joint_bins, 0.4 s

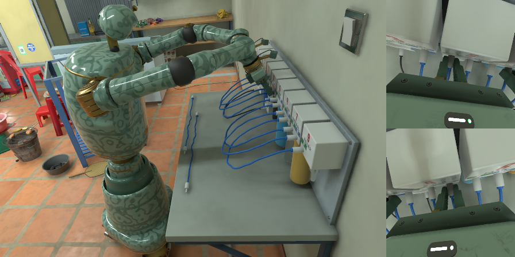R joints 117 4 -105 54 -117 81 -151, 723 -40 224, 51 0 -86, 1 -100 1, 14. L joints 119 15 -106 63 -116 78 -151, 724 112 224, 50 0 -87, 0 -100 0, 14. Torso joints 237. Base. Camera 520 -984 664, -11 84 -53, 99 7 -11

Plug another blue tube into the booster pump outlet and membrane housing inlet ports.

127 126 128 123 130 129 124 61 127 126 128 125 128 128 126 60 128 127 128 128
